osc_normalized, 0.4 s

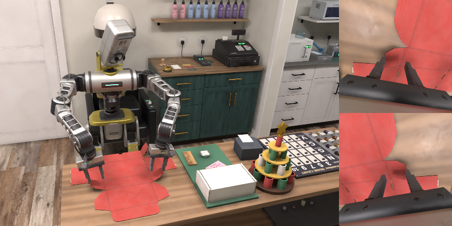R 613 -130 52, 0 16 -99, 3 -99 -16, 50. L 604 155 52, 1 -16 -99, 3 -99 16, 50. Base. Camera 1706 -110 906, -86 25 -44, 26 97 3

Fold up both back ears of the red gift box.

[-0.001, -0.006, -0.174, 0.009, 0.008, 0.003, 0.09, -0.001, 0.007, -0.176, 0.000, 0.000, 0.000, 0.09, 0.000, 0.000, 0.000]
